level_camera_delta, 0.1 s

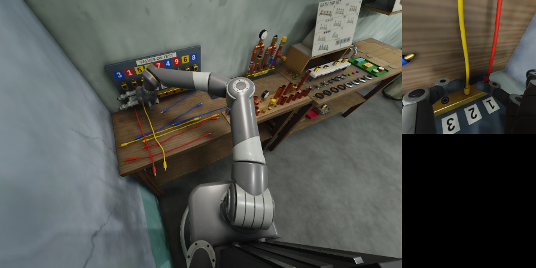R -357 628 638, -50 84 20, -83 -41 -38, 26, tips 0 -26 158, 30 122 160, 0 23 160, -30 122 159. Base. Camera 691, 0 83 56, 100 0 0

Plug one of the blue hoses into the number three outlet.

R517475474501499497501t500499500i500503498m500500500r500503498 B500500500
